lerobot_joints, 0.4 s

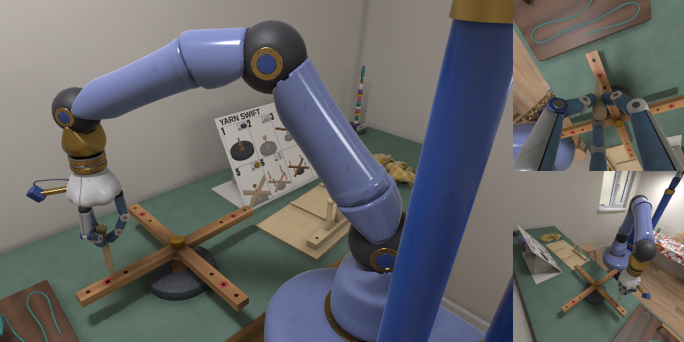R joints -37 28 3 85 0 66 87, 452 322 1023, 0 2 -100, 67 -74 -2, 7, tips 0 -11 145, 11 6 146, -10 5 146. Torso joints 530. Base. Camera -168 472 1471, 67 -58 -47, -65 -76 1
{"j1.pos": -36.8, "j2.pos": 28.2, "j3.pos": 3.0, "j4.pos": 85.0, "j5.pos": -0.5, "j6.pos": 66.0, "j7.pos": 87.4, "grip.pos": 5, "thumb_x.pos": 0.0, "thumb_y.pos": -11.3, "thumb_z.pos": 145.1, "index_x.pos": 10.9, "index_y.pos": 6.3, "index_z.pos": 146.0, "middle_x.pos": -9.5, "middle_y.pos": 4.9, "middle_z.pos": 145.6, "t1.pos": 529.6, "forward.pos": 0.0, "left.pos": 0.0, "turn_left.pos": 0.0}

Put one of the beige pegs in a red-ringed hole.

{"j1.pos": -37.3, "j2.pos": 31.0, "j3.pos": 3.3, "j4.pos": 82.2, "j5.pos": -0.4, "j6.pos": 66.5, "j7.pos": 87.6, "grip.pos": 15, "thumb_x.pos": 0.0, "thumb_y.pos": 11.2, "thumb_z.pos": 130.5, "index_x.pos": -19.1, "index_y.pos": -11.7, "index_z.pos": 121.0, "middle_x.pos": 20.2, "middle_y.pos": -10.1, "middle_z.pos": 121.7, "t1.pos": 529.6, "forward.pos": 0.0, "left.pos": 0.0, "turn_left.pos": 0.0}
